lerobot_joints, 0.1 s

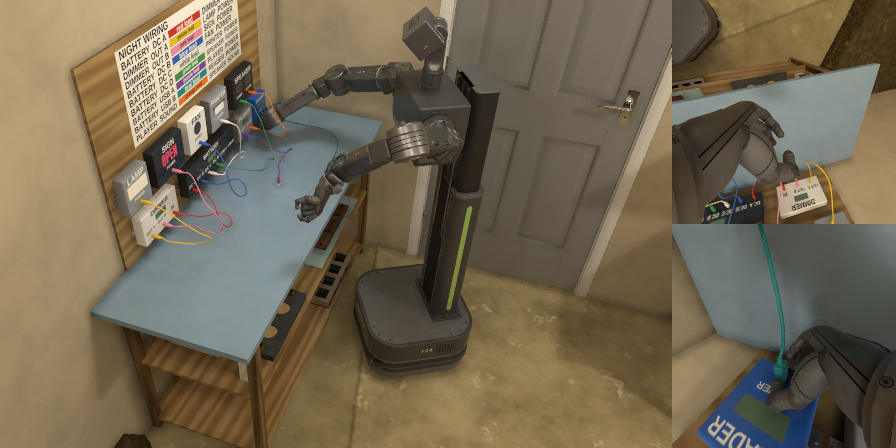R joints 60 53 -89 58 26 -71 -78, 533 -624 840, 27 -96 3, -13 -7 -99, 20, tips 14 17 90, 14 62 91, 6 36 62, -8 34 55, -18 33 49. L joints -46 137 25 130 40 -49 -69, 526 246 993, 98 8 -19, 19 1 98, 12, tips 14 -22 91, 14 -57 91, 5 -36 62, -8 -34 56, -18 -33 50. Torso joints 711. Base. Camera 714 1647 2120, -17 -75 -64, -98 20 3
{"right_j1.pos": 60.5, "right_j2.pos": 53.2, "right_j3.pos": -88.7, "right_j4.pos": 57.8, "right_j5.pos": 26.4, "right_j6.pos": -71.1, "right_j7.pos": -78.1, "right_grip.pos": 25, "right_thumb_x.pos": 14.2, "right_thumb_y.pos": 16.8, "right_thumb_z.pos": 90.4, "right_index_x.pos": 13.7, "right_index_y.pos": 61.9, "right_index_z.pos": 91.1, "right_middle_x.pos": 5.6, "right_middle_y.pos": 36.5, "right_middle_z.pos": 62.1, "right_ring_x.pos": -8.1, "right_ring_y.pos": 34.0, "right_ring_z.pos": 54.8, "right_little_x.pos": -18.3, "right_little_y.pos": 33.1, "right_little_z.pos": 48.9, "left_j1.pos": -45.8, "left_j2.pos": 136.8, "left_j3.pos": 25.3, "left_j4.pos": 130.5, "left_j5.pos": 39.8, "left_j6.pos": -48.8, "left_j7.pos": -69.1, "left_grip.pos": 15, "left_thumb_x.pos": 14.1, "left_thumb_y.pos": -21.9, "left_thumb_z.pos": 90.5, "left_index_x.pos": 14.3, "left_index_y.pos": -56.8, "left_index_z.pos": 91.2, "left_middle_x.pos": 5.4, "left_middle_y.pos": -36.4, "left_middle_z.pos": 62.1, "left_ring_x.pos": -8.3, "left_ring_y.pos": -33.6, "left_ring_z.pos": 55.5, "left_little_x.pos": -18.1, "left_little_y.pos": -32.7, "left_little_z.pos": 49.9, "t1.pos": 711.1, "forward.pos": 0.0, "left.pos": 0.0, "turn_left.pos": 0.0}

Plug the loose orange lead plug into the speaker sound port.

{"right_j1.pos": 60.3, "right_j2.pos": 53.8, "right_j3.pos": -88.7, "right_j4.pos": 60.4, "right_j5.pos": 26.1, "right_j6.pos": -72.7, "right_j7.pos": -77.0, "right_grip.pos": 25, "right_thumb_x.pos": 14.1, "right_thumb_y.pos": 16.7, "right_thumb_z.pos": 90.5, "right_index_x.pos": 13.7, "right_index_y.pos": 61.1, "right_index_z.pos": 91.1, "right_middle_x.pos": 5.6, "right_middle_y.pos": 36.5, "right_middle_z.pos": 62.2, "right_ring_x.pos": -8.1, "right_ring_y.pos": 34.0, "right_ring_z.pos": 54.4, "right_little_x.pos": -18.2, "right_little_y.pos": 33.1, "right_little_z.pos": 48.9, "left_j1.pos": -45.8, "left_j2.pos": 136.8, "left_j3.pos": 25.3, "left_j4.pos": 130.5, "left_j5.pos": 39.7, "left_j6.pos": -48.8, "left_j7.pos": -69.1, "left_grip.pos": 15, "left_thumb_x.pos": 14.3, "left_thumb_y.pos": -22.5, "left_thumb_z.pos": 90.4, "left_index_x.pos": 13.8, "left_index_y.pos": -56.8, "left_index_z.pos": 91.2, "left_middle_x.pos": 5.4, "left_middle_y.pos": -36.5, "left_middle_z.pos": 62.0, "left_ring_x.pos": -8.4, "left_ring_y.pos": -33.9, "left_ring_z.pos": 55.2, "left_little_x.pos": -18.0, "left_little_y.pos": -32.8, "left_little_z.pos": 49.8, "t1.pos": 711.1, "forward.pos": 0.0, "left.pos": 0.0, "turn_left.pos": 0.0}
